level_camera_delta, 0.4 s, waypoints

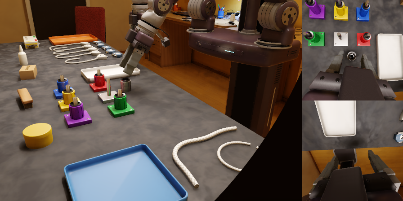R -44 224 1088, 0 100 0, -57 0 82, 94. L -81 247 812, -49 86 -13, -28 -1 96, 56. Camera 328, 0 41 91, 100 0 0

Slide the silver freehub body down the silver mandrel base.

R500500500500500500500 L501553501500500500500
